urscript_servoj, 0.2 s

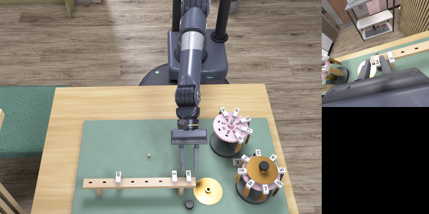R joints 7 43 62 18 20 159, 783 -64 130, 83 1 -56, 1 -100 0, 30. Torso joints 268. Base. Camera 1304 -160 1144, -60 1 -80, 1 100 0
servoj([0.1219, 0.7435, 1.0862, 0.3188, 0.3575, 2.7712])
rq_move(186)
set_torso([0.268])
set_base([0.000, 0.000, 0.0000])

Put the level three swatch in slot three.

servoj([0.1220, 0.7648, 1.0647, 0.3172, 0.3586, 2.7724])
rq_move(198)
set_base([0.000, 0.000, 0.0001])
